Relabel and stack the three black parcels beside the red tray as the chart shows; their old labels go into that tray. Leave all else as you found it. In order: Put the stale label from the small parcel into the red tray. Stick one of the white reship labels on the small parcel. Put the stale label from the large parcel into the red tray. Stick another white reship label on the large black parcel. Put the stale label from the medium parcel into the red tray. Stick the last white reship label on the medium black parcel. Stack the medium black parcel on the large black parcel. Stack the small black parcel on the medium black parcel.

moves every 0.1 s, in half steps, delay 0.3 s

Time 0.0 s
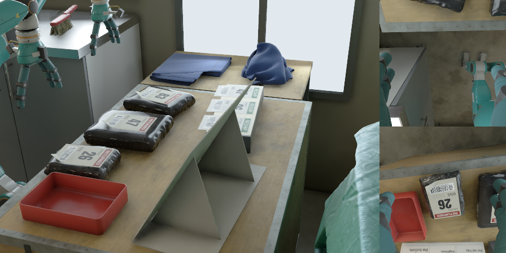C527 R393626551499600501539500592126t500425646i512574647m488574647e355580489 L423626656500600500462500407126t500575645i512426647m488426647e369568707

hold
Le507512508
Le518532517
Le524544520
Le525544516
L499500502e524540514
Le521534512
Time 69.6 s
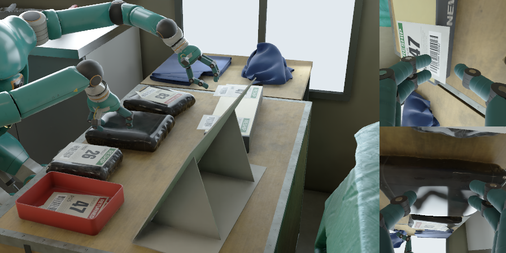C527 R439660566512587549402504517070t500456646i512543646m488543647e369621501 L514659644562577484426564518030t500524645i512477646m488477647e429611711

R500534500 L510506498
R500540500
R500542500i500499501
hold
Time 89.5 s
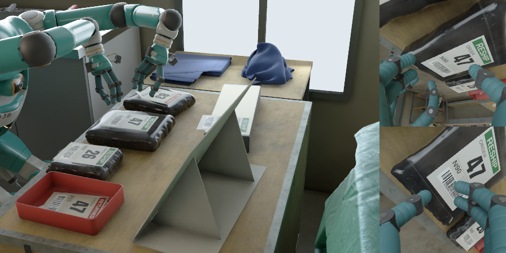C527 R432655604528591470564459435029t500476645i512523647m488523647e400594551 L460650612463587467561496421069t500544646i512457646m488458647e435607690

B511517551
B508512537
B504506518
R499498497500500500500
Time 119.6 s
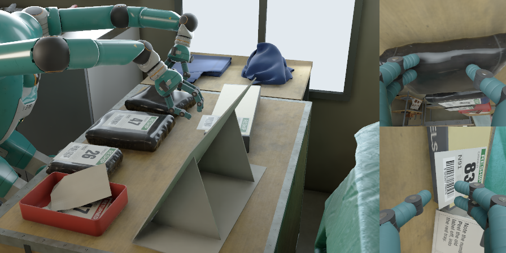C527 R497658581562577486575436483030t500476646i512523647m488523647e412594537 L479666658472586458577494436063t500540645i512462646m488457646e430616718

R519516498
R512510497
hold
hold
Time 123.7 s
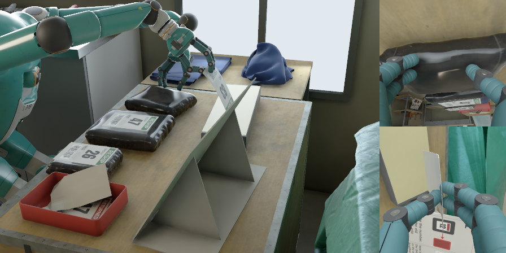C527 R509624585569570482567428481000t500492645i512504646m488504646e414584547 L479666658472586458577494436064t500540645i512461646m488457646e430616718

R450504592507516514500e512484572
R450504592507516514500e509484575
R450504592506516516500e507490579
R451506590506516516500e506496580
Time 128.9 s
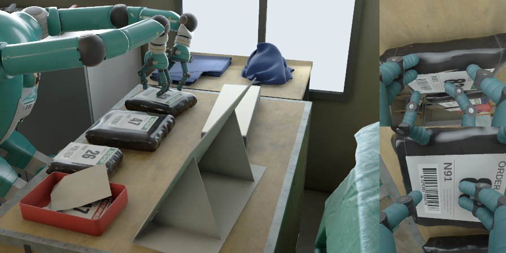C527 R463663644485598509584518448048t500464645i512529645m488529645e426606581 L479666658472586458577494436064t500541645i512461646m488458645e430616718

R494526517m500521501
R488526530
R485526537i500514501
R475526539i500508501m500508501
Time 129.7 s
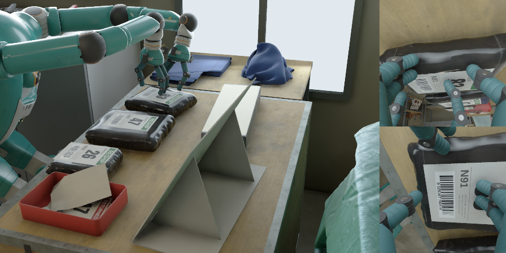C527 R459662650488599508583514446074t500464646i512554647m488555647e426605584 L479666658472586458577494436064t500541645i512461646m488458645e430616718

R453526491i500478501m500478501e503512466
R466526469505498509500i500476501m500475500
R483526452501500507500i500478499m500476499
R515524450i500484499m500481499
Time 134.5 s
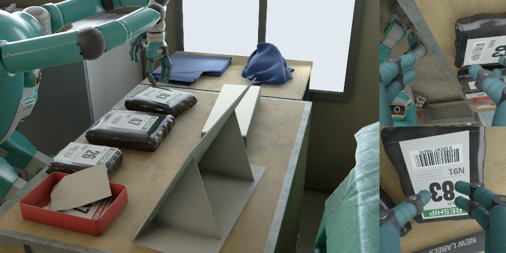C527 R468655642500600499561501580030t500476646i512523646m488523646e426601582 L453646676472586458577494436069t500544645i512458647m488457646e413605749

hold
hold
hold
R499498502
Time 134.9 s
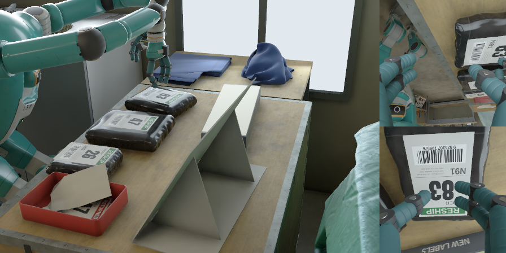C527 R468655641500600500553500585030t500476646i512523646m488523646e426601581 L453646676472586458577494436069t500544645i512458647m488457646e413605749

R497498501
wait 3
Rt500496501i500504501m500504501
Rt500476503i500524503m500524503
Rt500449497i500552498m500552498
Rt500438485i500560489m500560489
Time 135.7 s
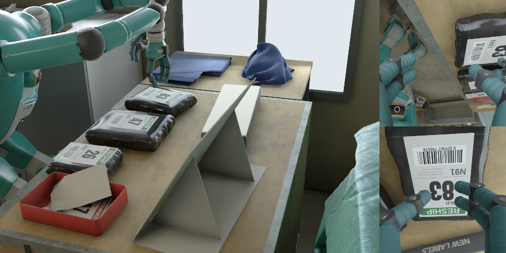C527 R468654641500600499553500585030t500476646i512523646m488523646e426601581 L453646676472586458577494436069t500544645i512458647m488457646e413605749

Rt500451481i500549483m500549483
Rt500472483
Rt500486489i500517488m500518488
Rt500492493m500510493
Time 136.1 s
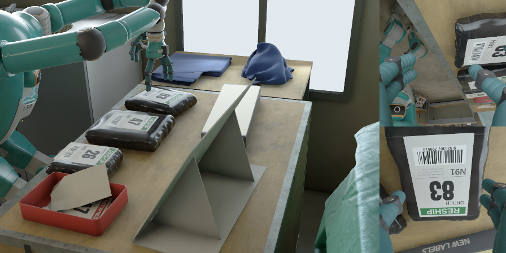C527 R468654641500600499553500585124t500429644i512570647m488570647e426601581 L453646676472586458577494436069t500544645i512458647m488457646e413605749

hold
Rt500497497
R500508500
R500524500
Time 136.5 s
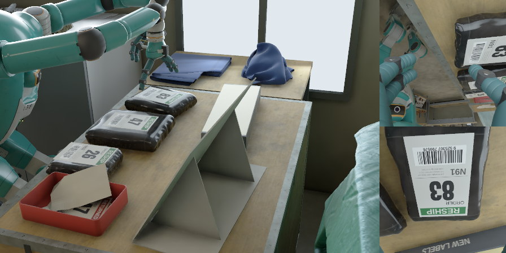C527 R468654641500600499553500585126t500401628i512600630m488601630e426601581 L453646676472586458577494436069t500544645i512458647m488457646e413605749

R500542500
R501556498
R501558498e504526497
R501552498e503522499
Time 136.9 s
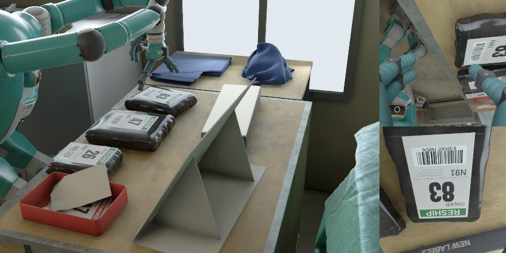C527 R468657641500600500553500585126t500398626i512600630m488603629e426602581 L453646677472586458577494436069t500544645i512458647m488457646e413605749

R500540500e500518496
R500532500
R498524499
hold
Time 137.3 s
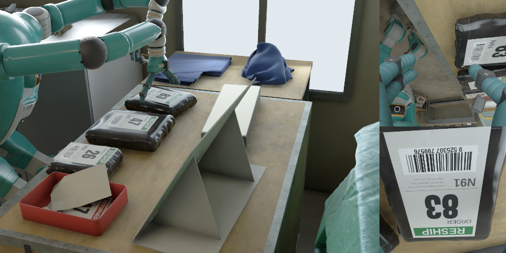C527 R468668641500600499553501585126t500398625i512600630m488603629e427608580 L453646676472586458577494436069t500544645i512458647m488457646e413605749

hold
hold
Rt500505505i500494504m500494504
hold
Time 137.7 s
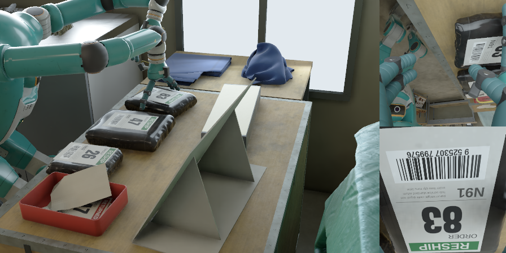C527 R468673641500600499553501585126t500398625i512600630m488603629e427611580 L453646676472586458577494436069t500544645i512458647m488457646e413605749

Rt500505504i500494503
Rt500506505i500495502m500497501
Rt500506505i500495503m500497502
Ri500495504m500496502
Ri500495504m500496502
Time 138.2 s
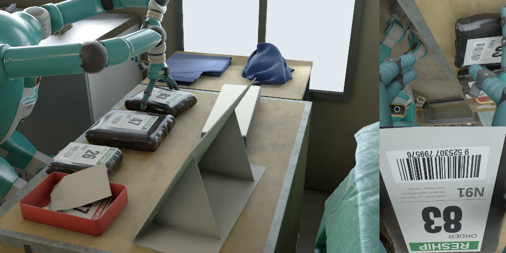C527 R468673641500600499553500585126t500403630i512595633m488597633e427611580 L453646676472586458577494436069t500544645i512458647m488457646e413605749

Rt500500499i500500499
Ri500500499m500497502
Rm500497502
Rt500510507i500490506m500492505
Rt500522511i500482509m500483508
Rt500531513i500475511m500476510
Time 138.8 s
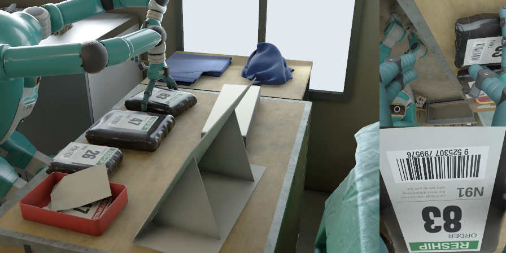C527 R468673641500600500553500585126t500407633i512591635m488591635e427611580 L453646676472586458577494436069t500544645i512458647m488457646e413605749

hold
R500496500
R500482500
R500460500
R500436500
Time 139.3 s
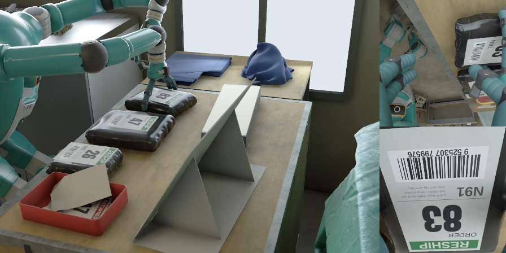C527 R468673641500600499553501585126t500410635i512589636m488589637e427610580 L453646676472586458577494436069t500544645i512458647m488457646e413605749

R497424492
R491426476500496500500
R482442454502492501500e492466443
R472468429502490501500e488476417
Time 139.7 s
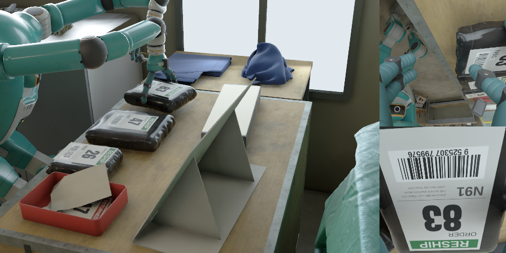C527 R468664641500600499553500585126t500410635i512589636m488589637e426607580 L453646676472586458577494436069t500544645i512458647m488457646e413605749

R467488411500488500500e485492405
R466498409500488500500e479498404
R464502408499488502500e473500408
R464498408500486500500e466496409
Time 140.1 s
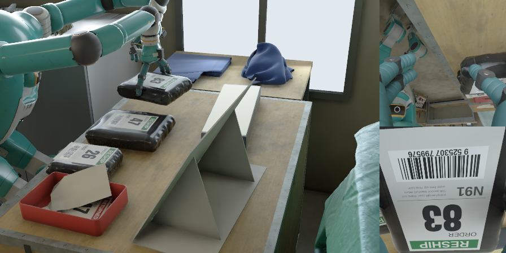C527 R464654631500600500549500587126t500410635i512589636m488589637e425600569 L453646677472586458577494436069t500544645i512458647m488457646e413605749

R464502408499486502500e461500413
R466502409499488502500e455500417
R469502417499488502500e455502426
R473502430500490500500e459500441
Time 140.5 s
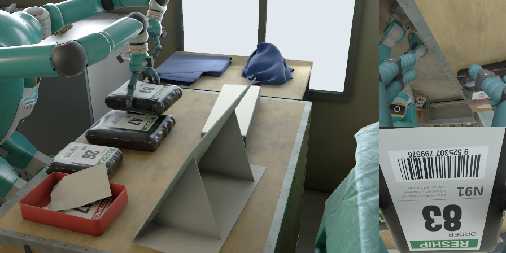C527 R455655609501600501538499592126t500410635i512589636m488589637e419600547 L453646676472586458577494436069t500544645i512458647m488457646e413605749

R481498447500492500500e464494454
R485498462
R491498478499498502500
hold
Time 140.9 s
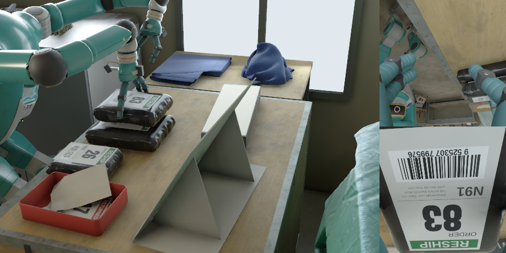C527 R450656593501600501531499595126t500410635i512589636m488589637e409601531 L453646676472586458577494436069t500544645i512458647m488457646e413605749

hold
hold
R500506500
R503516499m500477510
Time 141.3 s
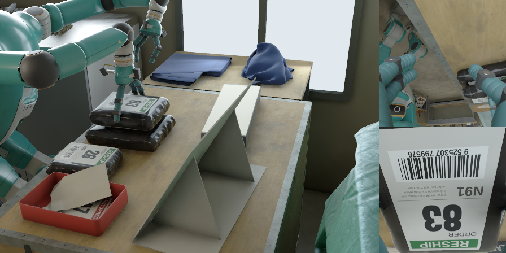C527 R447656588500600501529499596126t500410635i512589636m488589637e406600527 L453646676472586458577494436069t500544645i512458647m488457646e413605749

R503520499500498500500
R502514501
R500510500
R500510500
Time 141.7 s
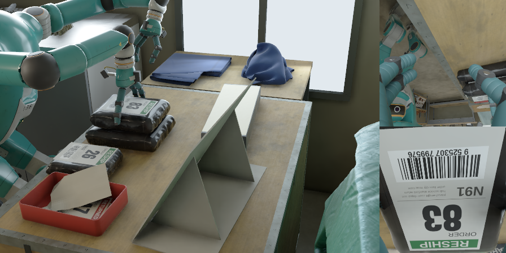C527 R448658588500600500529500596126t500410635i512589636m488589637e406601527 L453646676472586458577494436069t500544645i512458647m488457646e413605749

R500510500
hold
hold
R500498500500500500500
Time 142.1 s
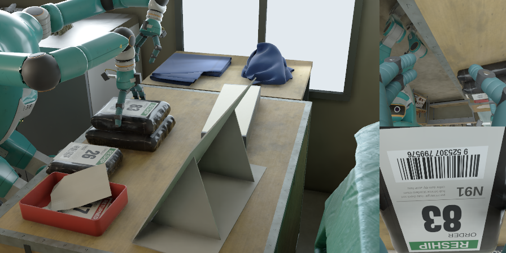C527 R448660588500600500529500596126t500409635i512588637m488589637e406602527 L453646677472586458577494436069t500544645i512458647m488457646e413605749

hold
hold
hold
R500496500
hold
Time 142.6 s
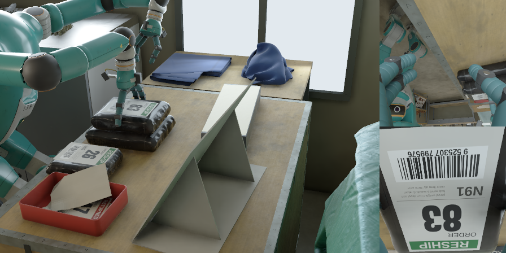C527 R448660588500600500529500596126t500409635i512588637m488589637e407602527 L453646676472586458577494436069t500544645i512458647m488457646e413605749

Ri500478510
hold
R500500500t500520509i500485507m500484507
Rt500506503i500496502m500496502
Rt500499499i500501499m500501499
Rt500498498i500502498m500502498
Rt500497497i500503498m500503498
Rt500496497i500505498m500506497
Rt500494496i500507497m500507497
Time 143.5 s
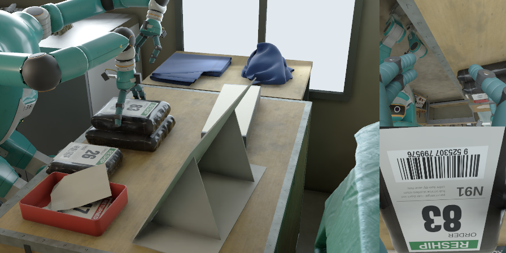C527 R448660588500600500529500596126t500408633i512590636m488590636e406602527 L453646676472586458577494436069t500544645i512458647m488457646e413605749

Rt500496497i500505497m500505497
hold
Ri500501499m500501499
R500498500
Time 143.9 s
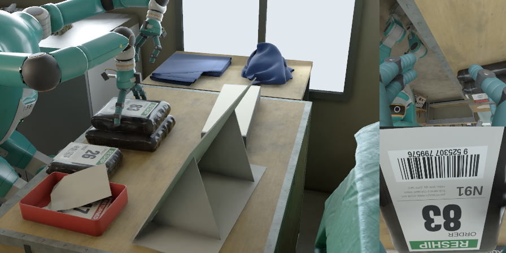C527 R448659588500600500529500596126t500402629i512597632m488597632e406602527 L453646676472586458577494436069t500544645i512458647m488457646e413605749

R500490500
R498476499502500501500
R494460493
R489454481
R477464456
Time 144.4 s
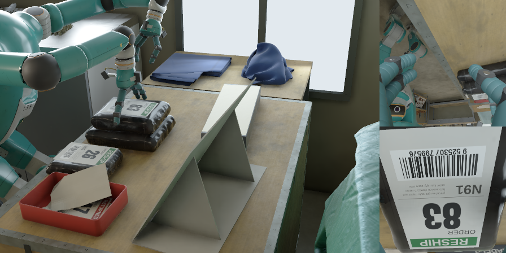C527 R448658588500600500529500596126t500401628i512598631m488598631e406602527 L453646676472586458577494436069t500544645i512458647m488457646e413605749

R463480429
R453492412
R450498408500498500500
R449500407
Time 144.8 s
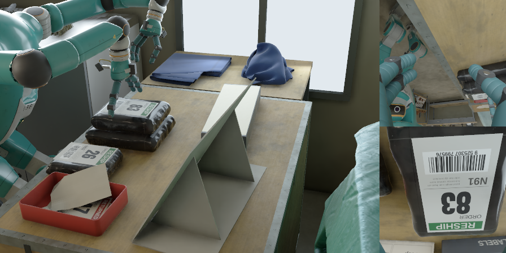C527 R445650583500600501529499596126t500401628i512598631m488598631e402599523 L453646677472586458577494436069t500544645i512458647m488457646e413605749

R449500405
R449502405
R452504409
R457512418
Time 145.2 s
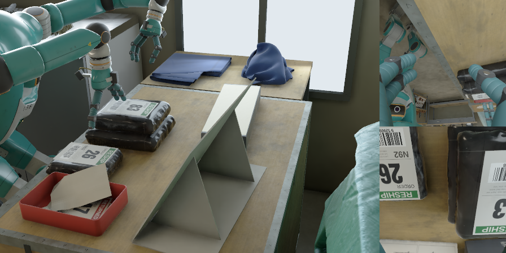C527 R433649561501600501528499596126t500401628i512598631m488598631e384597510 L453646676472586458577494436069t500544645i512458647m488457646e413605749

R463522434
R479530464
R494532488
R501520498
